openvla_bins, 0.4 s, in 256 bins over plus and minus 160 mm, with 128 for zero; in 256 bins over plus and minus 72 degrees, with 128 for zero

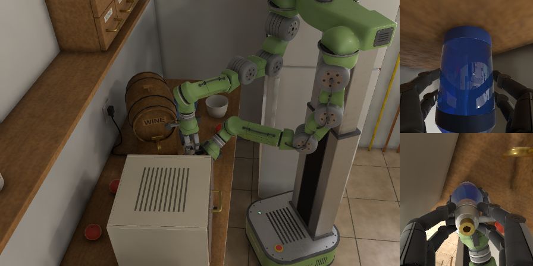R -42 51 1595, 4 76 64, -33 -60 73, 34, tips 19 -24 146, 18 26 147, -18 23 146, -18 -22 146. L -37 151 1682, -71 71 0, 53 53 -66, 79, tips 19 48 146, 18 -47 146, -18 -46 147, -18 46 146. Base. Camera 1286, -4 -76 -65

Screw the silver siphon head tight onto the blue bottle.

126 110 111 126 90 97 89 127 123 128 128 133 129 128 134 128 128 122 128 128 128 128 128 128 128 131 128 128 128 128 128 128 128 128 128 128 128 128 128 128 128
